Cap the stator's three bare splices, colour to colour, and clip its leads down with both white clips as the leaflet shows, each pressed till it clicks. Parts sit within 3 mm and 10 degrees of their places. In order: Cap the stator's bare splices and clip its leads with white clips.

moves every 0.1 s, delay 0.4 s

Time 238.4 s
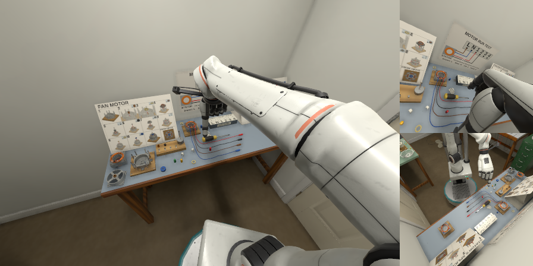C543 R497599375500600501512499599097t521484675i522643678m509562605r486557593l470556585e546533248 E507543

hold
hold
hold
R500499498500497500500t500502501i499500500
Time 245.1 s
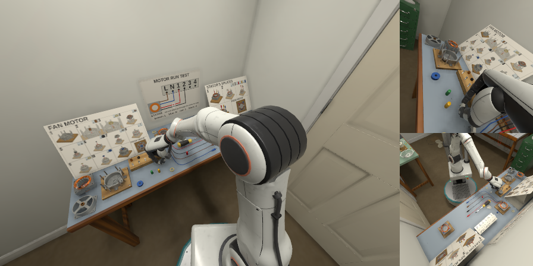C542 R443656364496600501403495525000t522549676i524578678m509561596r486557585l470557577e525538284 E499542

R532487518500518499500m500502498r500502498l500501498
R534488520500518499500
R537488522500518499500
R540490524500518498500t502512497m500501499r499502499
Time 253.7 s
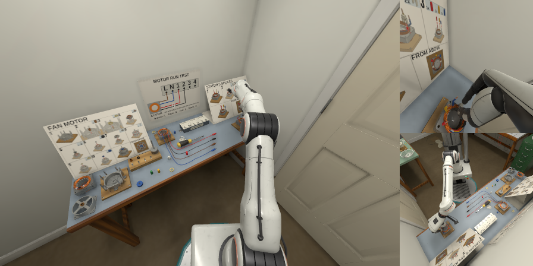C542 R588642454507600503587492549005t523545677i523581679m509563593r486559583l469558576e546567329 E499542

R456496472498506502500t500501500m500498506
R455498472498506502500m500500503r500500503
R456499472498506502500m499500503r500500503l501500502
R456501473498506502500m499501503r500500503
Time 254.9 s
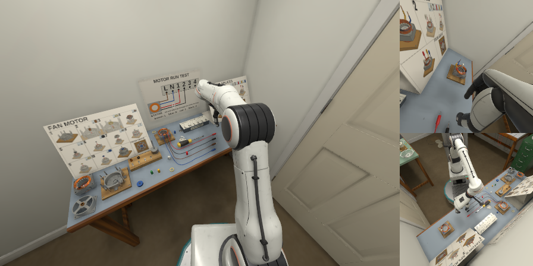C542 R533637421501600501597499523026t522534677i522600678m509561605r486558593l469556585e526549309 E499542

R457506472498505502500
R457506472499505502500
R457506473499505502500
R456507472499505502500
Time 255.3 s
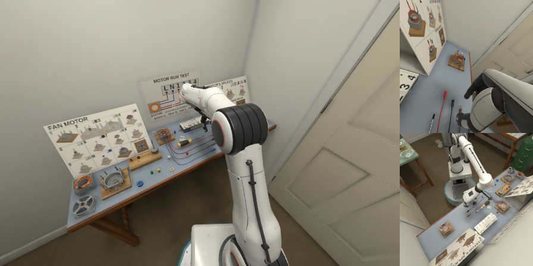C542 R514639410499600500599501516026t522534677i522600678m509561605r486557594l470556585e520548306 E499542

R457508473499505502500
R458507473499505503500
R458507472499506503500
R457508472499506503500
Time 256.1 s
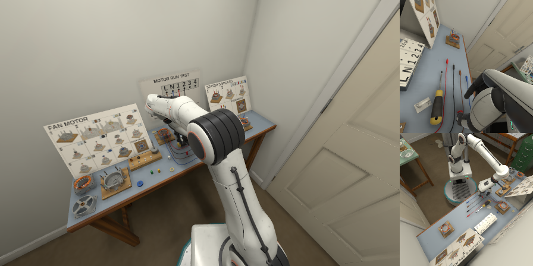C542 R476646387494600501600506499026t522534677i522600678m509561605r486557594l470556585e507550302 E499542

R477507485500504502500
R485505490499502502500
R492503494
R498502497
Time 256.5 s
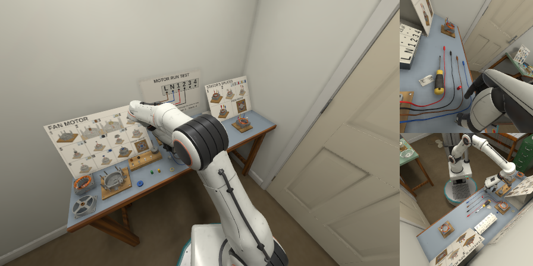C542 R459650377492600502599508490026t522534677i522600678m509561605r486557594l470556585e500554301 E499542

R500501499500500500500
hold
hold
hold
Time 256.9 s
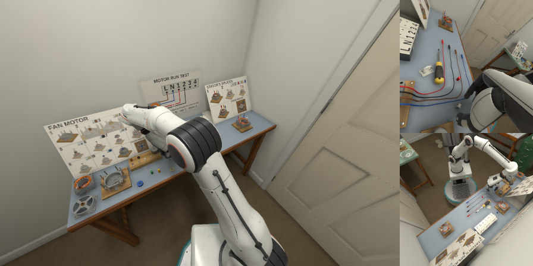C542 R454652374491600502599509488026t522534677i522600678m509561605r486557594l470556585e498555301 E499542

hold
R502499499
hold
R502499499
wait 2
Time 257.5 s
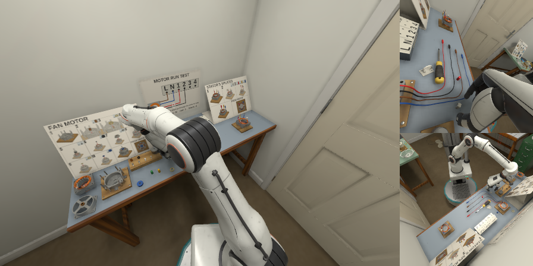C542 R454652374491600502599509488026t522534677i522600678m509561605r486557594l470556585e497555301 E499542

hold
R503505500t500506500i500495500
R504512501500500501500
R504515501i500495500
R502512500t500505500i500494500
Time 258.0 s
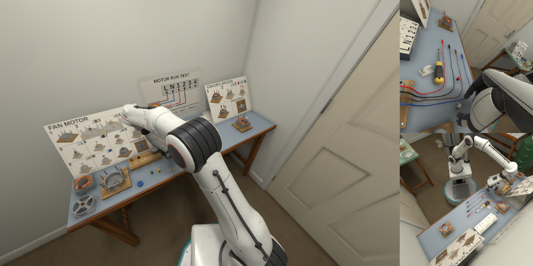C542 R454652374491600502599509488026t522534677i522600678m509561605r486557594l470556585e498555301 E499542

R501508499t499505500
R501503499i500494500
Rt500504500i500494500
Rt500505500i500494500
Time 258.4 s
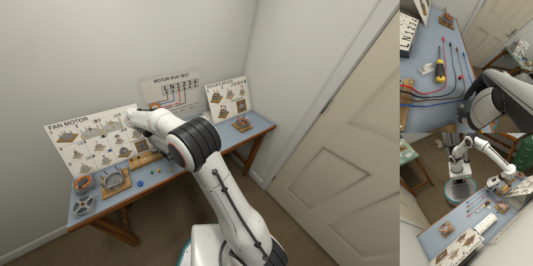C542 R456658374490600501599510488017t522540677i522594678m509562605r486557594l470556585e497556302 E499542

R500499499t500505500i500494500
Rt500505500i500494500
Rt500505500i501494500
Rt500505500i501493500
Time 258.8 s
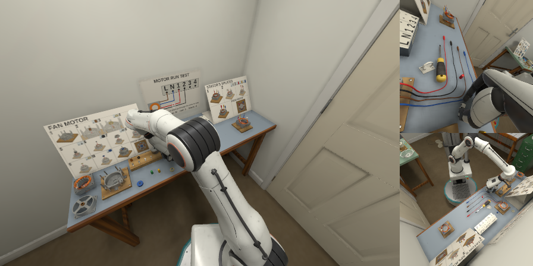C542 R456659374490599502599510488007t521546677i522587679m509562605r486557594l470556585e497556303 E499542

Rt500504498i501495498m500500499r500500499l501500499
Rt501509497i501490496m500500496r500500496l501500496
Rt501513495i502487494m500500495
Ri502488496m500500495r500500496l501501496
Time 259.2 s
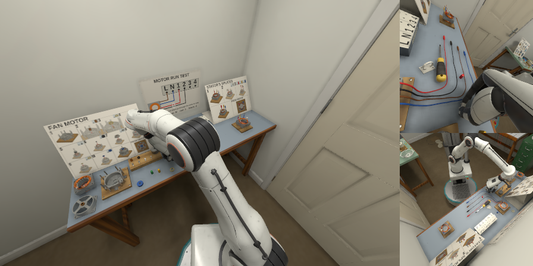C542 R455659374490599502599510488001t521550677i523582679m509562605r486557594l470556585e497556303 E499542

Rt501513496m500500495r500500496l501501496
R502499500500499500500m500500496r500500496
R505495502i502488496m500500496r500501496l500501497
R509490505500498500500t502512497m500500496r500501496l500501497
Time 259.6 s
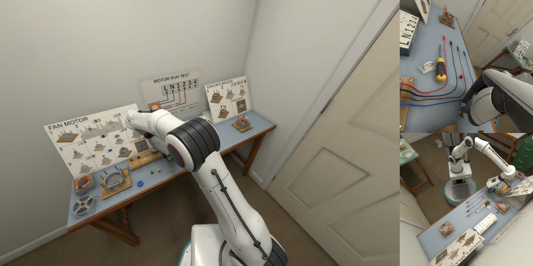C542 R455659374490600502599510488000t521551676i523580678m509562601r486557590l470556581e497556303 E499542

R518486510500496499500
R528485515500494499500m500500496r499501496l500501497
R537486521500494499500m500500496l500501497
R543486525500493498500
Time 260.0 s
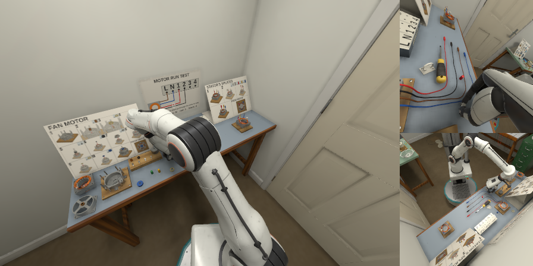C542 R457657376490600501599510489000t521551676i523580678m509562596r486557585l470558577e498555302 E499542

R546488527500493498500m500501497r500502498l500501498
R546489527501494498500
R547490528501494498500
R546491527501494498500r499502499
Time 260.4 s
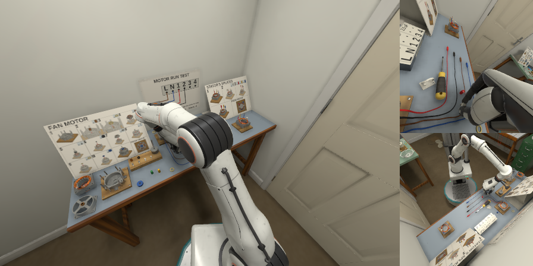C542 R472651385492600500600508499000t521552676i523580678m509563591r486558581l469559573e506551302 E499542

R547491527501494498500
R546492527502495498500
R545493527502495498500
R547493527501494498500
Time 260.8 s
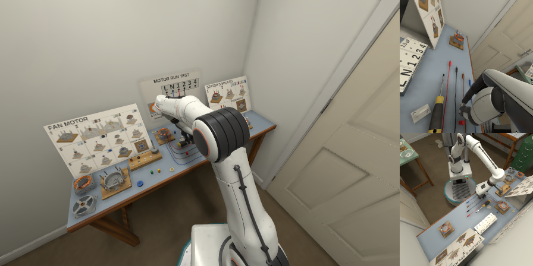C542 R492647397494600499599506509000t521552676i523580678m509564589r486560579l469560572e514549304 E499542

R546493527501495498500
R547493527502495498500
R547494527502494498500
R547494528502494498500
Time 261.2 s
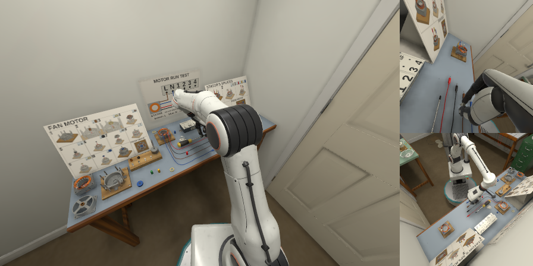C542 R513644409496600498598504518000t521552676i523580678m509564589r485561579l469560572e520549306 E499542

R546495528502495498500
R546496527502495498500
R546496527502494498500
R546496528502494498500t503512496
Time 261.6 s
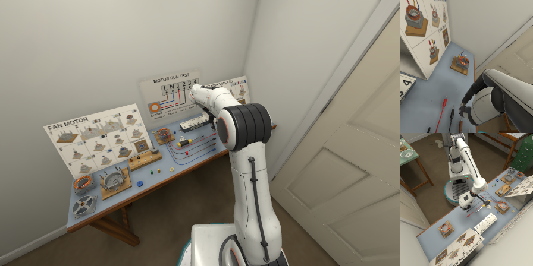C542 R533642421498600499596502526000t521552676i523580678m509564589r485561579l469560572e527550311 E499542

R546497528503494498500
R546498527503493498500
R542499525502493499500
R536499522502494499500
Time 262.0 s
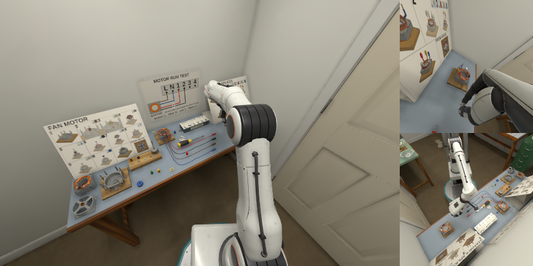C542 R553641434501600499594500535000t521552676i523580678m509564589r485561579l469560572e533554316 E499542

R525501515503496498500
R516501510503497498500
R509501506
R504501503
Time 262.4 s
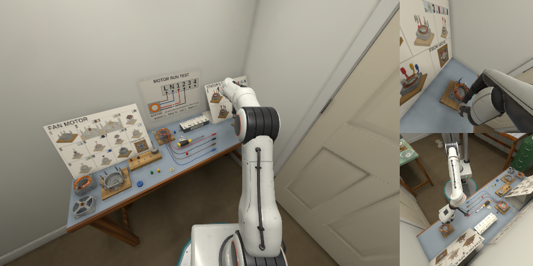C542 R572640445502600500590498544000t522552676i523580678m509564589r485561579l469560572e540559323 E499542

R501501500501500500500
hold
R500499499
hold
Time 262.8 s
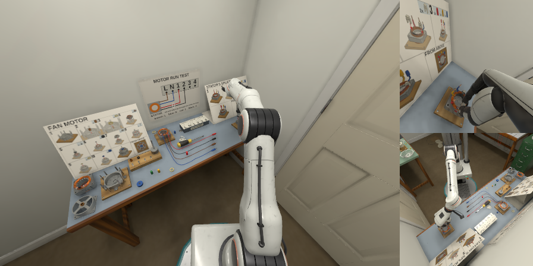C542 R577641448503600502588496547000t522552676i523580678m509564589r485561579l469560572e542561324 E499542

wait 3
R499499499
hold
R499499499
hold
hold
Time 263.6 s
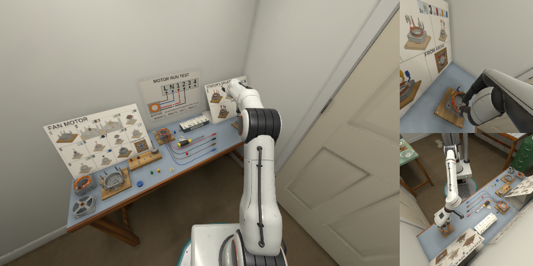C542 R577641448503600502588496547000t522552676i523580678m509564589r485561579l469560572e542561324 E499542

R500500499500498498500t502514496i502486495
R499501499500496496500t502515495i502485494
R499502499500497497500
R499502499i502485495
R500503499t502516495
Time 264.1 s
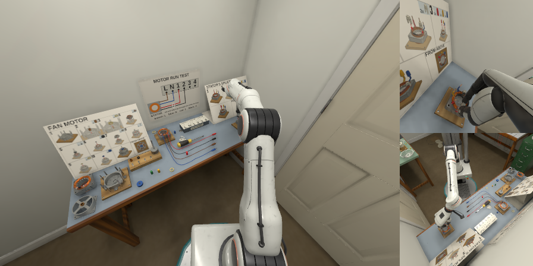C542 R577642448504600502588495547000t522552676i523580678m509564589r485561579l469560572e542561324 E499542

R500503499
R500503499
R500504499
R500506499
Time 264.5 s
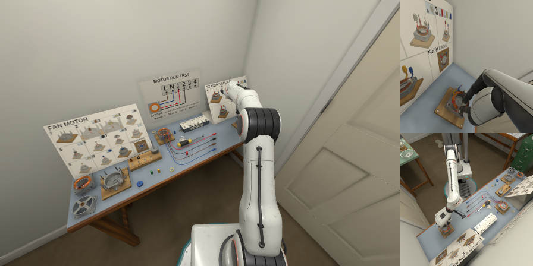C542 R576643448507600502586493550000t522552676i523580678m509564589r485561579l469560572e542560323 E499542

R501506499
R501507499
R500507499
R500509499
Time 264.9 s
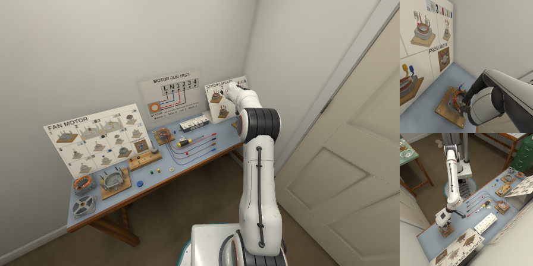C542 R576645448507600502586493550000t522552676i523580678m509563589r485561579l469560572e542561324 E499542

R500511499
hold
Rt501512496i503486495
R501505499t500507498i501491497m500500501r500500501l501499502
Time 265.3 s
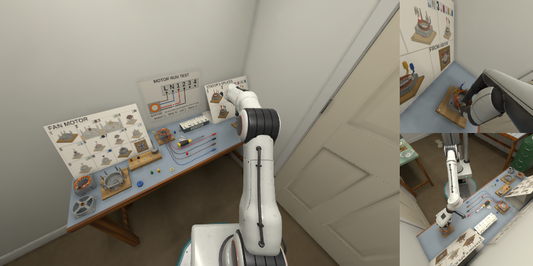C542 R576647448507600503586492550000t522552676i523580678m509563589r485561579l469560572e542561324 E499542

R501500499t500505499i501494498m500499504r500499504l501498503
R500497499m500499506r500498505l501498505
R500495498
R500495498t501507498i501493498m500500504r500499503
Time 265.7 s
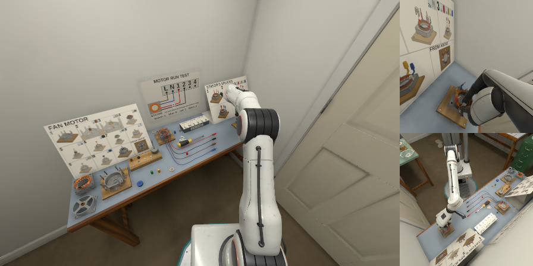C542 R576647449507600503586492550000t522552676i523580678m509563589r485561579l469560572e542561325 E499542

R500495499t500509497i501491497m500500501r500500501
Rt500509497i501490497
Rt501510497i502489496m500500499r500501499l501500499
Rt501511497i502488496m500500498r500501498
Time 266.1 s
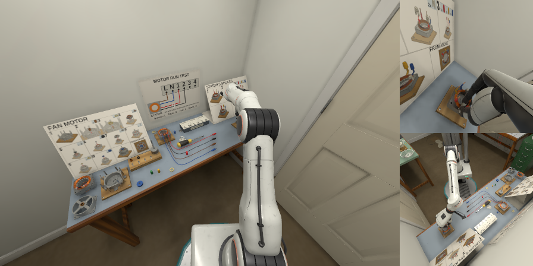C542 R576646448507600502586493550000t522551677i523581678m509562595r485559584l469557577e542561324 E499542

Rt501512497i502487496m500500498l501501498
R500496499t500510497i501490497
R500498499t500503499i500497499m500500501r500500501l500500501
R500499499t500499500i500501500
Rt500499500i500502500
R500497498t500498500i500502500
R496490496500499500500t500498500i500502500
R490482492500497500500t500495500i499507500m500499502r500499501l500499501
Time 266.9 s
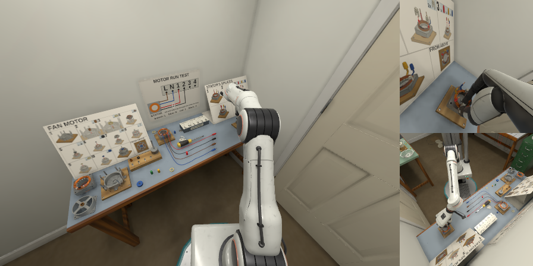C542 R576646448507600502586493550000t522551677i523581679m509563595r486560584l469558576e542561324 E499542

R479479484500495500500t500489500i499512499m500499505r500500503l500500502
R469483477500493501500t500485500i499516500m500498505r500500503l500500504
R461489472500493501500t500489500m500499505r500500503
R458494470499493501500m500500503r500500503
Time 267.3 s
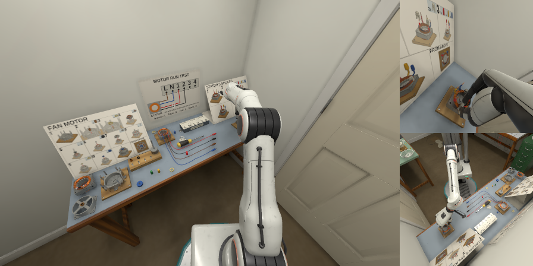C542 R574642447507600503585492552004t522548677i523584678m509562596r486559585l469557577e541558321 E499542

R458498470499493500500m499500503r500500503l501500502
R458500470499493501500m499501503r500500503
R458502470499494501500r500499502l501499502
R459504471499494501500r500499502
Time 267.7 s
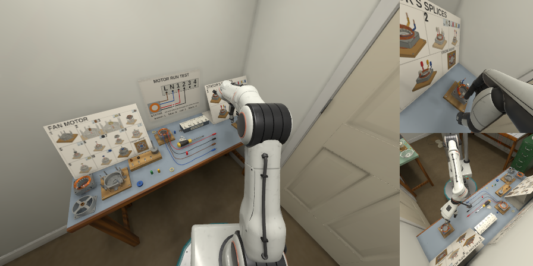C542 R558637436506600504579493560025t521534677i522599678m509561602r486559589l469557581e536548308 E499542

R457505470498494501500l500499501
R459505470498495501500r500499502l500499501
R458507470499494501500l501499501
R458508471499494501500r500499501
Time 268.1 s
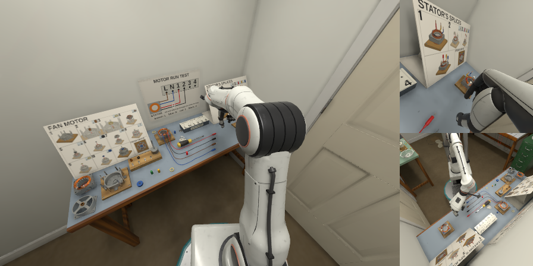C542 R539638423506600505573492568026t521533677i522600679m509562605r486558592l470556583e532541297 E499542

R458508470499494501500
R459508471499494501500
R458510471498494502500
R459511471498494502500
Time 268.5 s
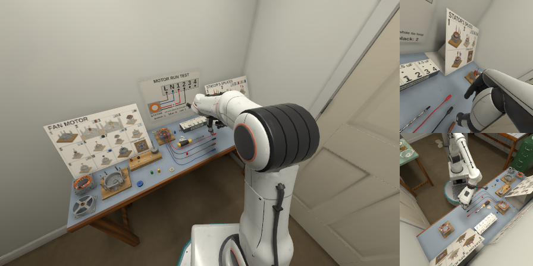C542 R520641410505600505566493574026t521533677i522600679m509562605r486557594l470555584e529538288 E499542

R459511471499493501500
R459511471499493501500
R463512474499493501500
R470511479498494501500
